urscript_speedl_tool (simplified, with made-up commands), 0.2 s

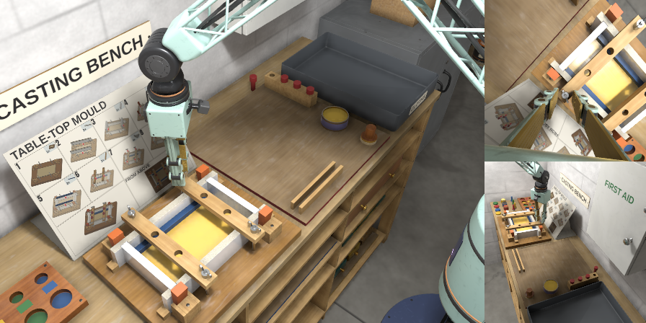R -163 860 847, 0 100 0, -8 0 -100, 38. Camera 996, 0 70 72, 100 0 0

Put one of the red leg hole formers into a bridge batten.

speedl(in_tool([0.004, -0.007, -0.055, 0.00, 0.00, 0.00]), a=5)
rq_move(200)
